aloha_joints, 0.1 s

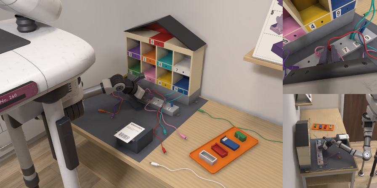R joints -83 60 93 122 135 51 -22, 786 58 48, 76 -27 -59, -33 -94 1, 11. Torso joints 613. Base. Camera -218 -740 865, 64 55 -53, 64 -77 -2
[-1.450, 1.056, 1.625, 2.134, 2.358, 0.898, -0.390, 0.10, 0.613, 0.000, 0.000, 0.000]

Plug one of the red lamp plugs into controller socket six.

[-1.452, 1.055, 1.624, 2.137, 2.357, 0.893, -0.389, 0.23, 0.613, 0.000, 0.000, 0.000]
